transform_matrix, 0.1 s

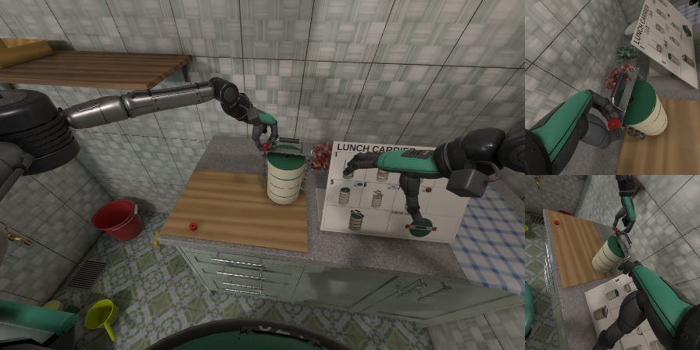R 376 -198 1182, 0 0 -100, 73 68 0, 96, tips 15 -33 109, 21 126 110, 3 127 111, -13 127 108, -30 122 87. L 578 74 1141, 1 -4 -100, -68 73 -3, 17, tips 14 -31 124, 23 -61 125, 5 -64 125, -10 -43 56, -22 -42 51. Base. Head 8 45. Camera 82 12 1507, 70 10 -71, 14 -99 0
right matrix: -0.681 0.732 0.002 0.376 0.732 0.681 -0.003 -0.198 -0.004 0.000 -1.000 1.182; gripper: 0.096; thumb: 0.015 -0.033 0.109; index: 0.021 0.126 0.110; middle: 0.003 0.127 0.111; ring: -0.013 0.127 0.108; little: -0.030 0.122 0.087
left matrix: -0.732 -0.681 0.010 0.578 -0.681 0.731 -0.037 0.074 0.018 -0.033 -0.999 1.141; gripper: 0.017; thumb: 0.014 -0.031 0.124; index: 0.023 -0.061 0.125; middle: 0.005 -0.064 0.125; ring: -0.010 -0.043 0.056; little: -0.022 -0.042 0.051
base: 0.000 0.000 0.000
head: 0.142 0.784

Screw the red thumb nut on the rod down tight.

right matrix: -0.681 0.732 0.002 0.376 0.732 0.681 -0.003 -0.198 -0.003 0.000 -1.000 1.182; thumb: 0.015 -0.033 0.110; index: 0.021 0.127 0.110; middle: 0.004 0.127 0.111; little: -0.030 0.123 0.087
left matrix: -0.740 -0.673 0.010 0.578 -0.673 0.739 -0.034 0.074 0.016 -0.032 -0.999 1.141; gripper: 0.000; thumb: 0.014 -0.039 0.122; index: 0.023 -0.059 0.124; middle: 0.005 -0.059 0.123; ring: -0.011 -0.043 0.055; little: -0.021 -0.042 0.051
